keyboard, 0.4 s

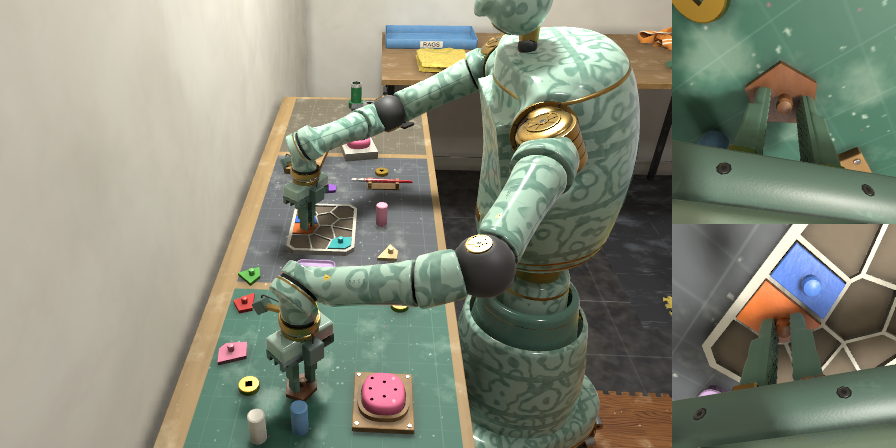R -78 815 1255, -1 100 0, 64 0 77, 13. L -68 824 756, -1 100 0, 75 1 66, 25. Camera 847, 0 55 84, 100 1 0

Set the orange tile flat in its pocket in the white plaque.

R> z17 L> x25
